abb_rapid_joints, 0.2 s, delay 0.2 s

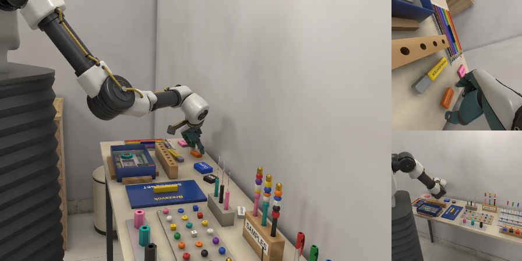R joints 10 35 76 64 -52 -86, 494 -437 34, 39 -25 -88, 53 85 0, 42, tips 15 8 124, 15 86 126, 6 43 74, -10 40 66, -21 39 59. Torso joints 433. Base. Camera -676 -973 494, 87 40 -29, 43 -90 5
MoveAbsJ [9.5,34.6,76.1,63.8,-52.4,-86.4], vmax, fine, tool0;
g_MoveTo 41.8;
Set_thumb [14.9,7.9,124.4];
Set_index [15.3,85.9,125.6];
Set_middle [6.0,43.4,74.0];
Set_ring [-9.8,40.5,65.8];
Set_little [-21.5,38.7,59.1];
Set_torso [433.2];
Set_base [0.0,0.0,0.0];

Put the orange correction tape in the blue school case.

MoveAbsJ [10.6,33.3,72.5,64.2,-51.4,-89.5], vmax, fine, tool0;
g_MoveTo 41.7;
Set_index [15.3,86.1,125.6];
Set_middle [6.0,43.4,74.1];
Set_ring [-9.9,40.4,65.8];
Set_little [-21.3,38.8,59.2];
Set_base [0.0,0.2,0.0];
